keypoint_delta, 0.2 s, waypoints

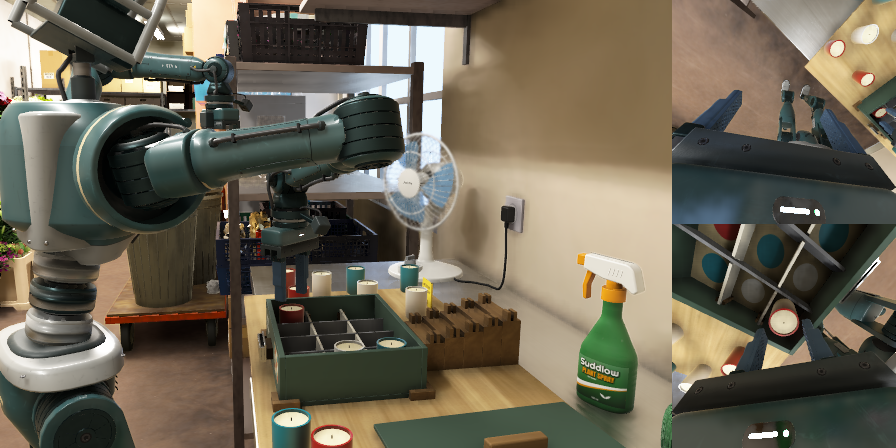R -80 292 1011, 0 100 0, -56 0 -83, 50. L -275 75 1377, 0 100 0, 62 0 -79, 110. Base. Camera 407, 0 16 99, 100 -1 0

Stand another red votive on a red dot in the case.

R500467500500500500500500500 L500500500
